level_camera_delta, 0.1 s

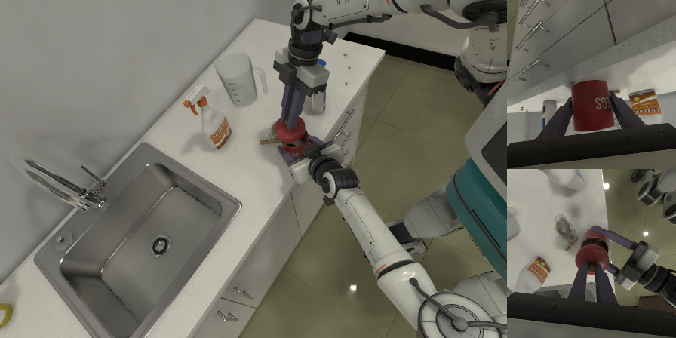R -30 569 461, -28 94 -19, 56 0 -83, 17. L -26 689 470, -36 50 79, -91 0 -42, 75. Camera 1554, -18 85 49, 98 21 0

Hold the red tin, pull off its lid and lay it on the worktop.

R470509485500500500483 L499500500500500500530
